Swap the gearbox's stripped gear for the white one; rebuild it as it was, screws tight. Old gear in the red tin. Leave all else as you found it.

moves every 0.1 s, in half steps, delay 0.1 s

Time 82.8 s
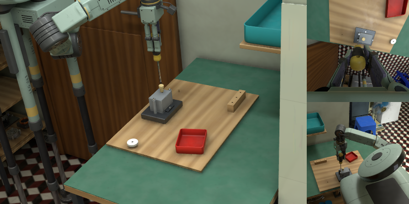C531 R481686648500600500455500411031e403651612

R502498499500624500500e503500501
R502498499500626500500e504508495
R500500500500624500500e499502498
R500500500500618500500e496492505
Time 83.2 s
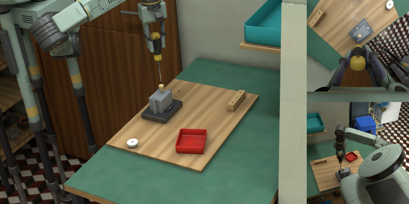C531 R482686648500600500402500480031e403651612

R500500500500574500500
R500500500500528500500
R500500500
hold
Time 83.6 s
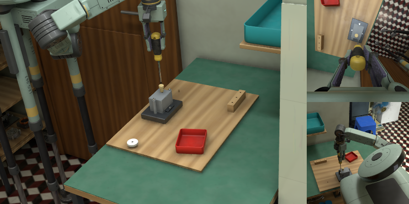C531 R482686648500600500403500524031e402649613

hold
R501502502
R501506502
R501508502
R500508500500492500500
R498508501500452500500
